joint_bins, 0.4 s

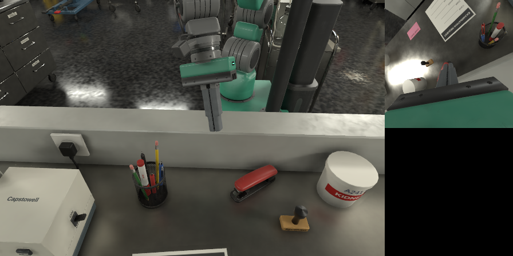R joints -57 -27 55 66 -49 59 -146, 171 468 219, -17 44 -88, 92 -25 -31, 1. Torso joints 487. Camera 201 877 576, 4 -74 -67, -100 -5 -1

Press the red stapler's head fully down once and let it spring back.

99 169 127 112 129 131 133 1 128
